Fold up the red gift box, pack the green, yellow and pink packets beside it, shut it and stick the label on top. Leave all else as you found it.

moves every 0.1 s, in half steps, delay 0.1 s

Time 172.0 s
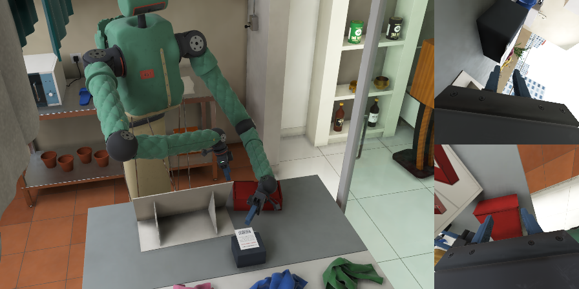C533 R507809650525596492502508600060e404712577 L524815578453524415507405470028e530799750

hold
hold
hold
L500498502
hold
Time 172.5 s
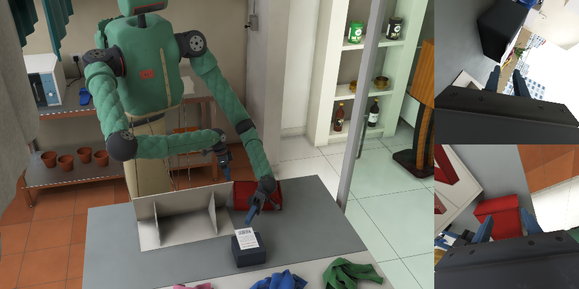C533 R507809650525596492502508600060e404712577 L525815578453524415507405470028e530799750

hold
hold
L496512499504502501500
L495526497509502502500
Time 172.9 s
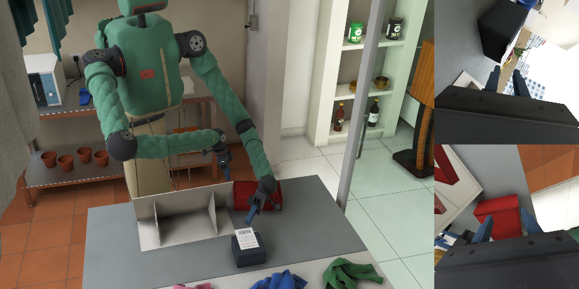C533 R507809650525596492502508600060e404712577 L525817578452524416507405469028e530799749

L489524486
L483514477504500499500
L480504471
L485498475502500500500
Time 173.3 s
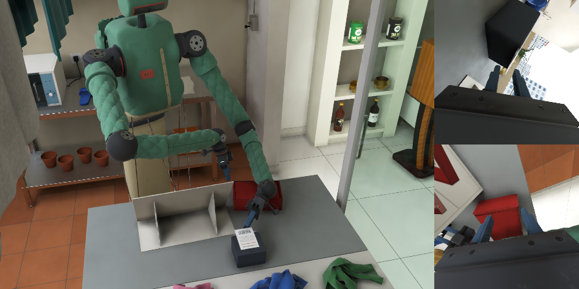C533 R507809650525596492502508600060e404712577 L522821574452527417507406465028e529799745

L489496484
hold
hold
hold
hold
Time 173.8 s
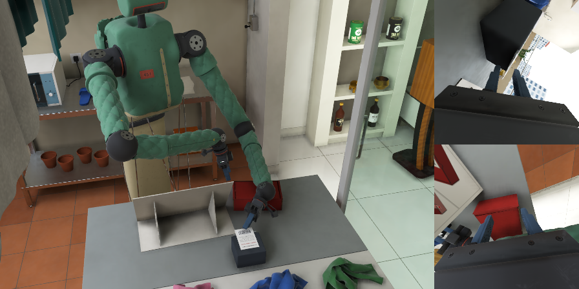C533 R507809650525596492502508600060e405712577 L521821571452527417507407465028e528799743

hold
L496496501
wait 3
R498498502500500500460 L496498501500500500472
R498498502500500500460
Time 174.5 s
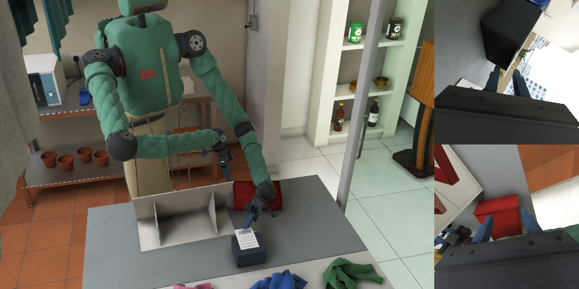C533 R507809650525596492502508600060e405712577 L521821571452527417507407465028e528799743

R496496501500500498460
R496496501500500498460 L498496500
R496498501500500500466
hold
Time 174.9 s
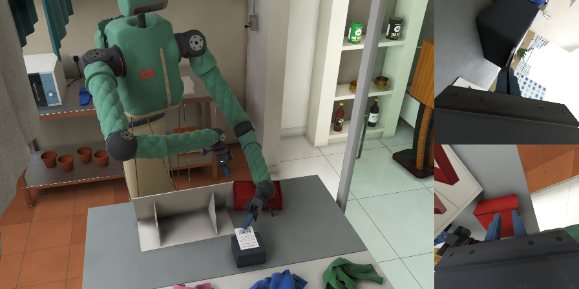C533 R506808650526596491502508600020e404712577 L521819571452526416507406467001e528799742

hold
hold
L499500504
L501478506
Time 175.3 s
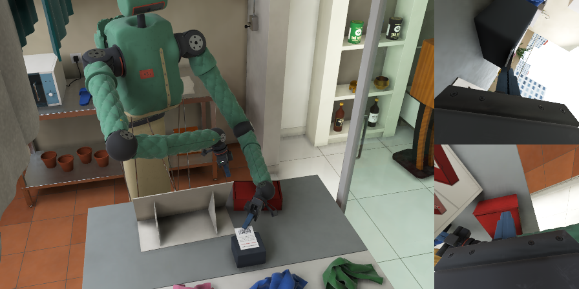C533 R507809650526596491502508600000e404712577 L521819571452525416507406468001e527799742

R498496500 L503452514
L507428523502502500500e541474512
L513426546498504500500
L526442578494508499500
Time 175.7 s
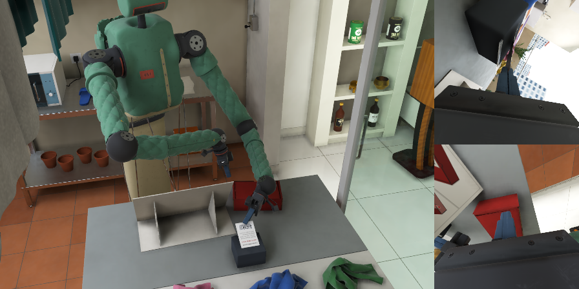C533 R507809650526596492502508600000e405712577 L522808574451527417507406466000e535795748

L533466604492512500500
L540478616490516500500
L540484618489516498500
L541486622489516498500
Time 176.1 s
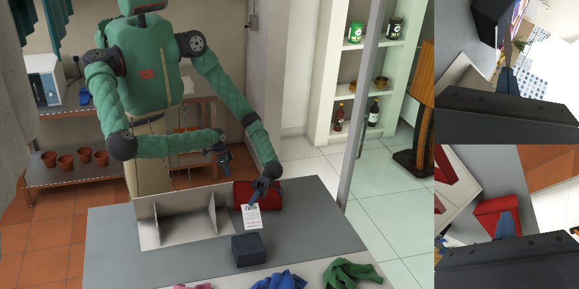C533 R507809650526596491502508600000e404712577 L530802596444522420504404471000e539794768

L533490622488516500500e502492583
L525496624488514500500
R516494487 L515508627488510500500
R548490466504500499500 L499520625488506500500
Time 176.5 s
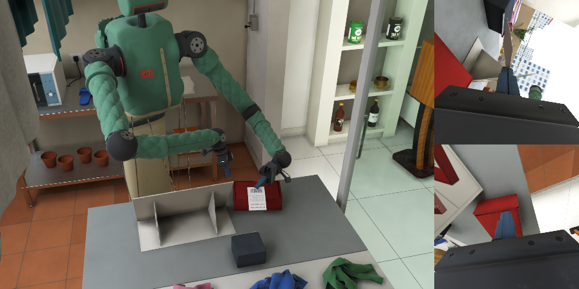C533 R507809650525596492502508600000e404712577 L537800622437517424500402478000e538792789

R577484446506500501500 L490530620490504500500e461504591
R591480433508500500500 L482532606492502500500e457506580
R592478432508500498500 L486524574494502499500e455514548
R585482436508500498500 L489512537496500501500
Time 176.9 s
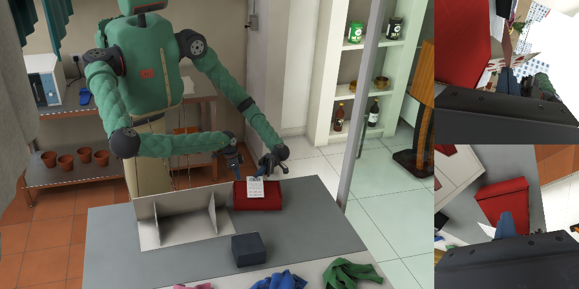C533 R524806638525597496502504600000e409709578 L536806646435512425500401485000e529793808

R560486455506500499500 L495500505498500500500
R528492476e518502509
Re509500504
hold
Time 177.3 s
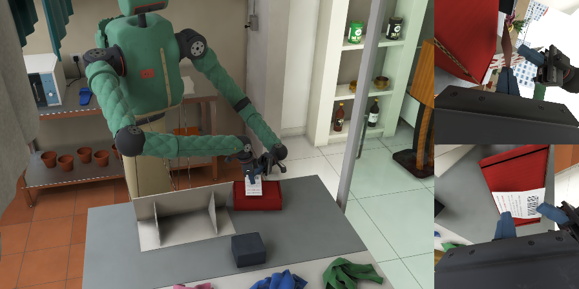C533 R535804630525597500502500600000e412709579 L535808648435510425500401486000e527794808

hold
hold
L499512506
R498502500 L500528510500498500500
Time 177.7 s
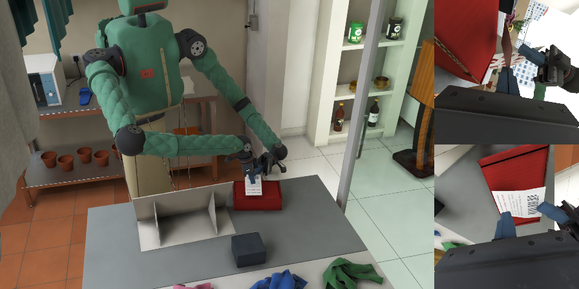C533 R535804630526597499502500600000e412709579 L535808648435510425500401486000e527794809

R498518502500498500500 L498536513e467524488
R498536502 L496532511e451536479
R498546502 L496528509e445540472
R498546500 L498524509e452534473
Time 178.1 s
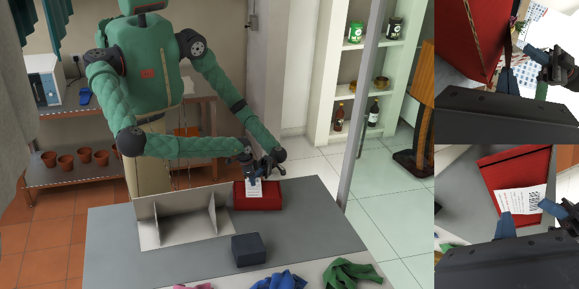C533 R535809630525597500501500600000e413713581 L535815651435510424500401486000e517800807

R498538500 L497512505e473520479
R498530500 L496502503
R498528502
R496528503
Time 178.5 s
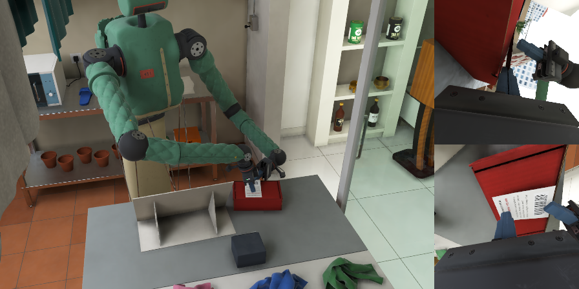C533 R535818630525597500501500600000e414718582 L535818652435510424500401486000e513803806

R496526501
R498520500
R498520500
L498498500
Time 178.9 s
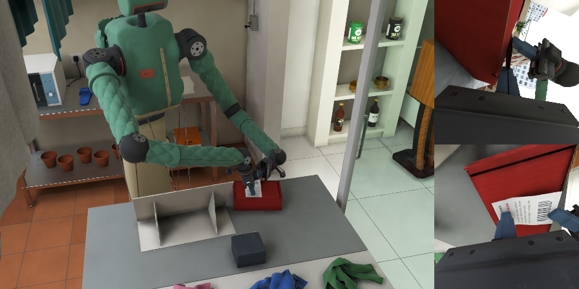C533 R535821630526597499501500600000e414720583 L535818652436510424500401486000e513803806

hold
hold
L498496500500500500513
L498494500
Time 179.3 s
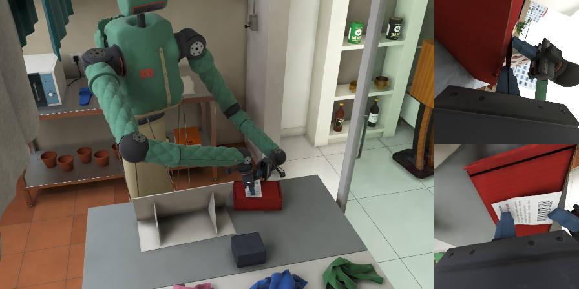C533 R535821630525597499501500600000e415720583 L535818652436510424500401486000e513803806

L498492500
L500492502
L509490513
L522488526
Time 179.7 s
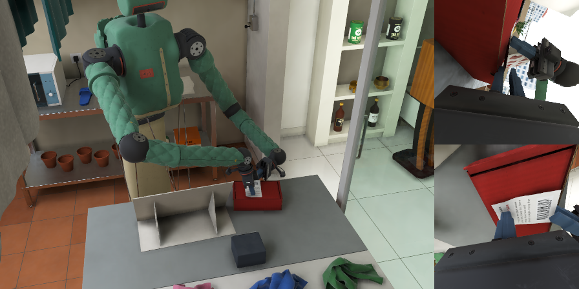C533 R535821631525597500501500600000e415720583 L535817652436510424500401486013e514802806

L530486539
R498516500e505508505 L531480543
R498500500e505500503 L536460546
R497484505e502494500 L538442547
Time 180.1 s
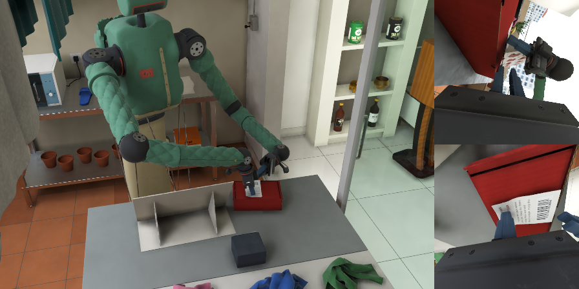C533 R535821631525597499501500600000e415719583 L542814660436510424500401486013e516799813

R498476529e511494504 L541430551
R497478556e520498510 L537430552
R496492550 L532432549
R493508528 L529442541
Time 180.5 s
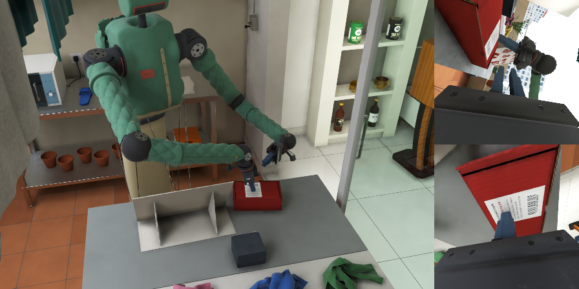C533 R535818638525597500501500600000e417718584 L551800670436511424500401486013e521792821

R495516507 L517466523
R498518500
R498516498
R496514501
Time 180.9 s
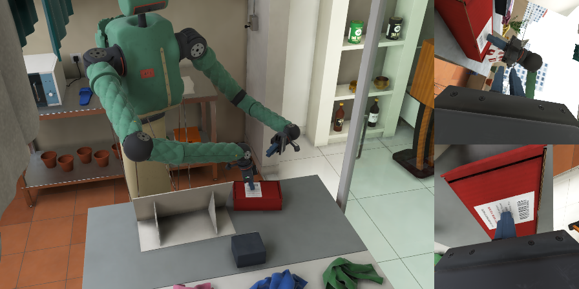C533 R535821639525597500501500600000e417720585 L555795674436511424500401486013e522790823

R498516500
R498512500
R498498500 L498498500
R497482507
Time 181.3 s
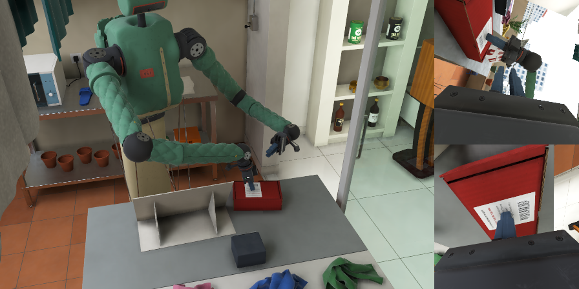C533 R535821639526597499501500600000e417720585 L555795674436510424500401486013e522791823

R498474533e518492507
R496478560e529494514
R497494554e526508517
R495508527
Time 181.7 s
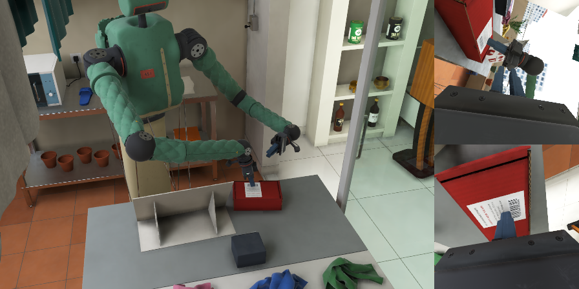C533 R535818647526597500501500600000e421719586 L555795674436510424500401486013e522790823

R497516507
R498516500
R498516498
R496514501
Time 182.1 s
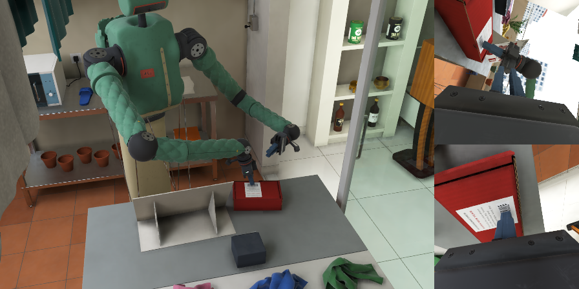C533 R535821649525597500501500600000e421722587 L555795674436510424500401486013e522790823

R496512501
hold
hold
hold
